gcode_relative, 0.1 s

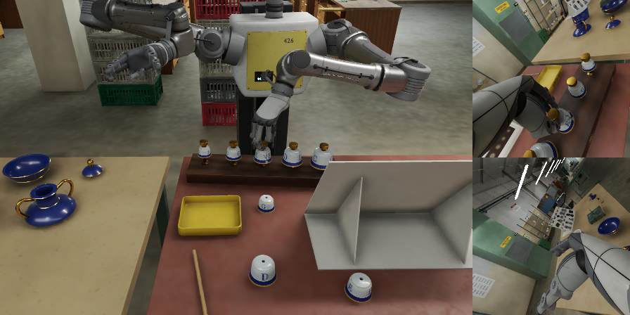R 504 -448 1226, 100 -3 -6, -4 -98 -18, 104, tips 9 -10 133, 26 112 135, 7 113 135, -11 44 71. L 482 -109 979, -1 0 -100, -73 68 1, 24, tips 15 -29 134, 26 -68 136, 7 -70 135, -11 -44 72. Base. Camera 1397 -291 1505, -84 9 -53, 11 99 -1

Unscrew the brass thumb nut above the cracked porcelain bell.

T2 G91 G1 X0.0 Y0.0 Z0.0 A-0.1 B0.1 C10.6 S19.1
T2 M100 (thumb) 0.1 -0.9 1.0
T2 M100 (index) 0.2 -4.2 -0.7
T2 M100 (middle) -0.2 1.3 1.0
M100 (base) 0.0 0.1 0.0
